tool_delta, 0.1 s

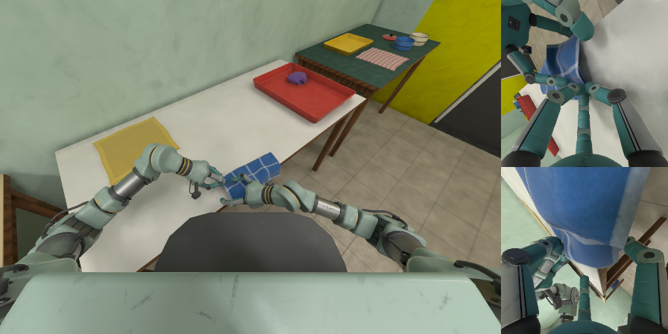R -68 580 288, -80 52 29, -5 43 -90, 85, tips 0 -50 147, 44 25 147, -44 26 147. L -112 564 331, 63 77 11, -57 55 -61, 0, tips 0 8 148, 4 -2 147, -7 -6 147. Base. Head 0 54. Camera 587, 0 82 58, 100 0 0

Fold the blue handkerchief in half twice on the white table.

R494502486498503500487t500503500i493496500m508495500 L500500500t500487493i489507493m512509492 B500500500
